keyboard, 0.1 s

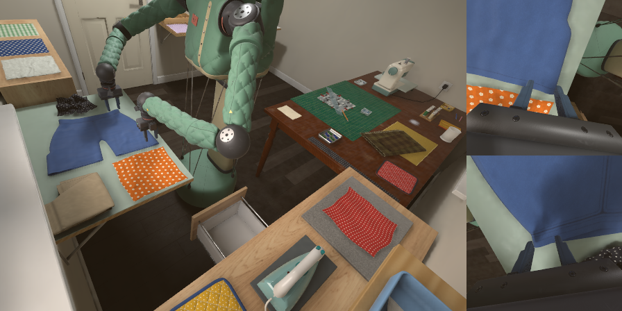R -548 821 1133, 0 100 0, -78 0 -62, 42. L -289 821 922, 0 100 0, 78 0 62, 42. Base. Camera 1663, 11 69 72, 99 -16 0

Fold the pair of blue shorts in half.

R> f1 L> f2
